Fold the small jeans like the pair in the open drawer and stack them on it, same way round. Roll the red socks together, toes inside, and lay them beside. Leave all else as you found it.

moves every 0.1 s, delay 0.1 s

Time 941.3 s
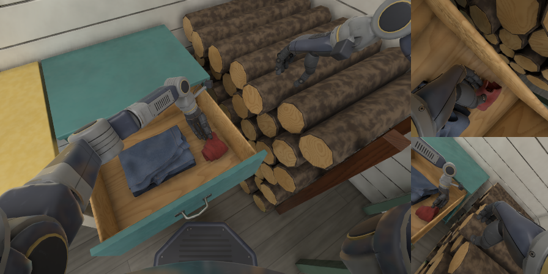C558 R557589355495600505435493576044t515518625i521576625m504576626r488577621l472578609e621558272 L503661352549554431501421439022t515472624i521435625m504435626r487434621l472432609e434597306 E500558

L496493502506501501500t500501500i500499500m500499500r500499500l500499500
L496489500507501501500
L497484500507501501500i500499500m500499500l500499500
L497481500507501501500e487494500
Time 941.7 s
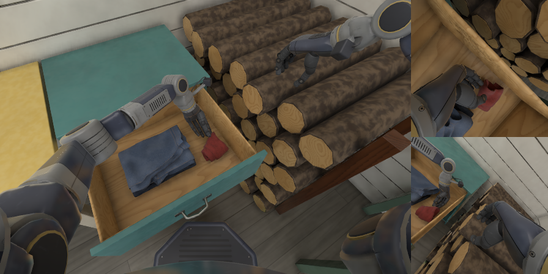C558 R557589355495600505435493576044t515518625i521576625m504576626r488577621l472578609e621558272 L501656353547561437501428431024t515473624i521434625m504434626r487433621l473431609e428597305 E500558

L497479500507502501500t500501500i500499500m500499500r500499500l500499500e488492501
L497478499507502501500e488493501
L497478498506501501500
L498486499
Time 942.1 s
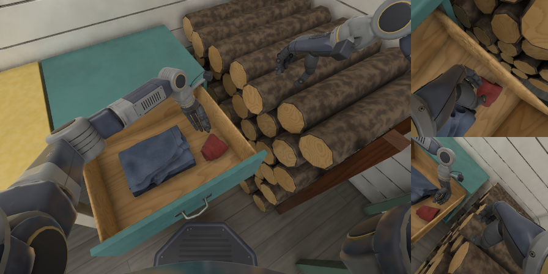C558 R557589355495600505435493576044t515518625i521576625m504576626r488577621l472578609e621558272 L500649353545568442501435424025t515473624i521433625m504433626r487432621l473431609e424594305 E500558

L499495499
L500499499500500500500
hold
hold
L499496499501501500500l500499500
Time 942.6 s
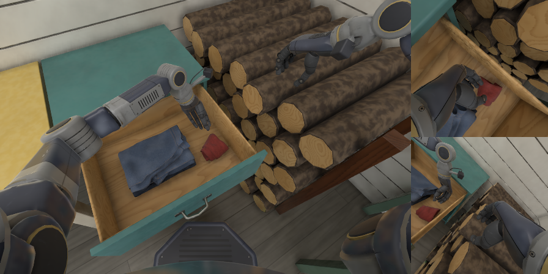C558 R557589355495600505435493576044t515518625i521576625m504576626r488577621l472578609e620558272 L500646354545569443501436423026t514473624i521433625m504433626r487432621l473431609e422593305 E500558

L499492499502501501500t501502500i500499500m500499500r500499500l500498500
L499488498503501502500
L499484498504501502500t500503500i500498500m500497500r500498500l500498500
L499480497505501502500i500498500r500498500
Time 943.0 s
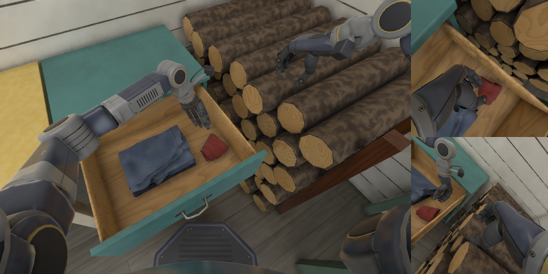C558 R557589355495600505435493576044t515518625i521576625m504576626r488577621l472578609e621558272 L500641353542573446501439420029t515475624i521432625m504431626r487431621l473429609e420592305 E500558

L498477496506502502500t500503500i500497500m500497500r500497500l500497500
L497473495507502503500t500502500
L497470494508502504500t500503500i500497500m500497500r500497500l500497500e492484504
L497470493508503504500e492483504
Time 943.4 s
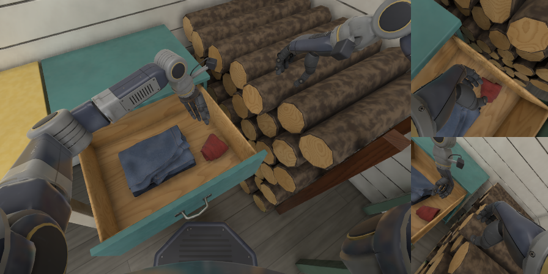C558 R557589355495600505435493576044t515518625i521576625m504576626r488577621l472578609e621558272 L499632352538579452502447415034t515478624i521429625m504429626r487428621l473426609e418589306 E500558

L496471492508503504500t500503500i500497500m500497500r500497500l500497500e492485503
L495472492508502504500i500497500e493486503
L496472491508502504500t500503500i500497500m500497500r500497500l500497500e494485503
L495473489508502505500t500503500i500497500m500497500r500497500l500497500e494484503
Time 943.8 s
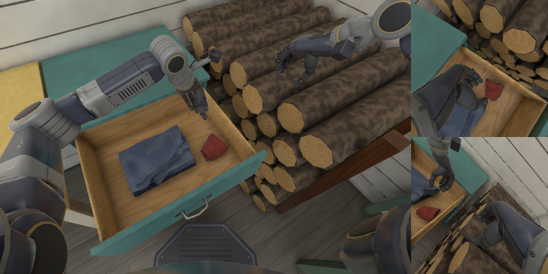C558 R557589355495600505435493576044t515518625i521576625m504576626r488577621l472578609e621558272 L497620349531587461502458409040t515481624i521425625m504425626r487425621l473423609e414582307 E500558

L495473488509502505500t500504500i500497500m500497500r500497500l500497500
L494474485509502505500t500504500i500497500m500497500r500497500l500497500
L493474484509502505500i500497500m500497500r500497500l500497500
L492475482508501505500t500503500i500497500m500497500r500496500l500497500
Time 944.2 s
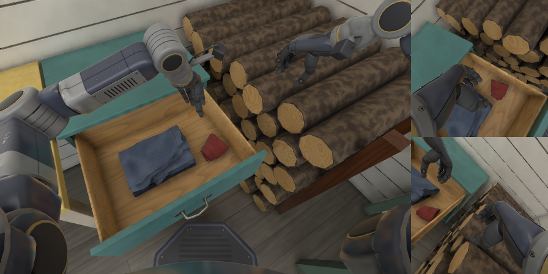C558 R557589355495600505435493576044t515518625i521576625m504576626r488577621l472578609e621558272 L494607344522594474502473404049t515485624i521421625m504421626r487421621l473418610e410574308 E500558

L491476481508501506500t500503500i500497500m500497500l500497500
L492479482508502505500t500503500i500497500m500497500r500497500l500497500e496481501
L493482483507502504500t501503500i500497500m500497500r500497500l500497500
L493485485505501504500
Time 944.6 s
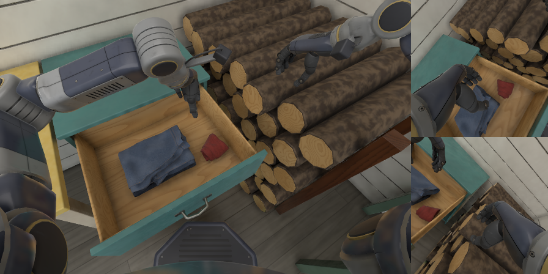C558 R557589355495600505435493576044t515518625i521576625m504576626r488577621l472578609e621558272 L491599338515598485502484401055t514488624i521418625m504418626r487417621l473415609e409568308 E500558

L494488488504501503500t500502500i500498500
L496491490503501502500
L497493493502500501500t500501500
L498496496501500501500
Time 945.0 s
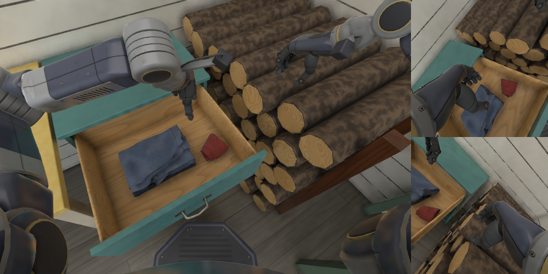C558 R557589355495600505435493576044t515518625i521576625m504576626r488577621l472578609e621558273 L489594333511599491501491400059t515490624i521416625m504416626r487416621l473413609e408564308 E500558

L499499498
hold
hold
hold
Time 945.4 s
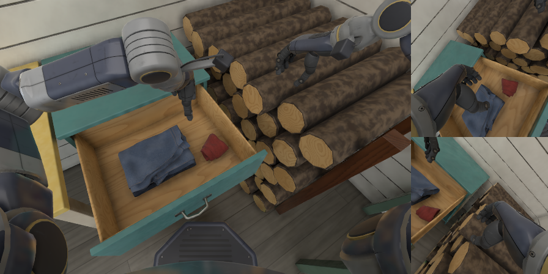C558 R557589355495600505435493576044t515518625i521576625m504576626r488577621l472578609e621558272 L488593333511599491501491400060t515491624i521416625m504416626r487416621l473413609e408563309 E500558

hold
hold
hold
hold
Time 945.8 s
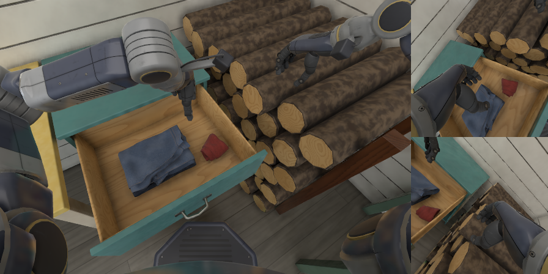C558 R557589355495600505435493576044t515518625i521576625m504576626r488577621l472578609e621558273 L488593333511599491501491400060t515491624i521416625m504416626r487416621l473413609e408563309 E500558

done
